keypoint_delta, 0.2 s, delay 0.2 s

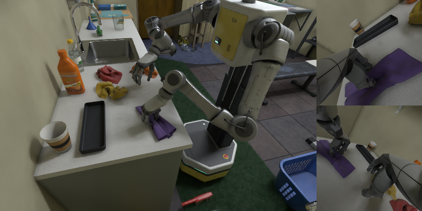R -63 483 751, -14 98 -15, -70 -21 -69, 60, tips 12 13 134, 25 89 136, 6 89 135, -12 89 131. L -20 571 543, 0 100 0, 87 0 48, 21, tips 14 -25 135, 26 -62 137, 7 -62 135, -12 -61 132. Base. Camera 1505, 2 66 75, 100 -3 0

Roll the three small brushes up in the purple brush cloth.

R500500500497499497503501503t500501500i500500500m500500500r500499500 L500501500487500493513500507t502480495i498511496m500503499r500504498
